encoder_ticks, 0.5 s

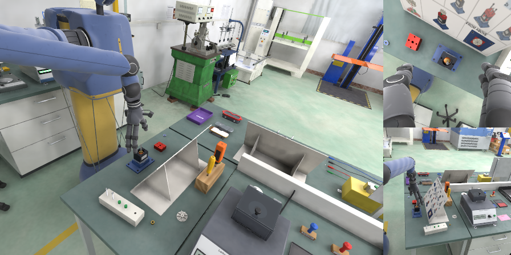R joints 113 50 -113 129 -72 2 -129, 628 -237 178, 12 6 -99, 43 -90 -1, 152, tips 0 -92 177, 15 89 178, -15 90 178. Torso joints 703. Base. Camera 1223 -786 826, -40 72 -57, 80 57 15
3336,2618,758,3512,1230,2074,582,152,0,-92,177,15,89,178,-15,90,178,703,0,0,2048

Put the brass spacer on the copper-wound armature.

3344,2657,749,3508,1207,2036,554,131,0,-77,176,15,74,178,-15,74,178,703,0,0,2048
